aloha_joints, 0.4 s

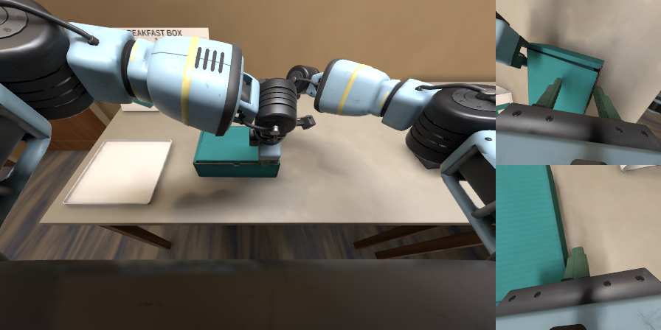R joints 118 18 -102 59 -64 54 -59, 670 -47 65, 13 49 -86, 99 -1 14, 0. L joints 135 4 -109 96 -97 71 3, 506 -50 108, 33 -1 -94, -94 1 -33, 61. Torso joints 369. Base. Head 0 55. Camera 199 0 479, 57 0 -82, 0 -100 0
[2.349, 0.063, -1.897, 1.670, -1.684, 1.240, 0.057, 0.55, 2.061, 0.310, -1.781, 1.037, -1.125, 0.941, -1.026, 0.00, 0.369, 0.000, 0.000, 0.000, 0.000, 0.961]

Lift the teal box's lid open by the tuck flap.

[2.349, 0.058, -1.905, 1.636, -1.674, 1.228, 0.026, 0.55, 2.060, 0.312, -1.781, 1.041, -1.126, 0.940, -1.025, 0.01, 0.369, 0.000, 0.000, 0.000, 0.001, 0.960]
